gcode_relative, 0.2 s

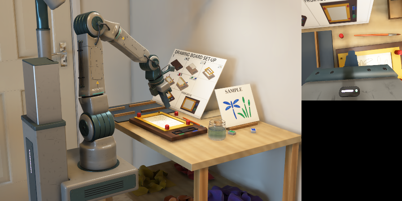R 474 138 74, 41 0 -91, 1 -100 0, 0. Base. Camera -645 -1563 631, 50 83 -25, 85 -52 -1

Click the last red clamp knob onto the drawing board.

G91 G1 X-14.1 Y26.4 Z-5.3 A0.0 B0.0 C0.0 S0.4
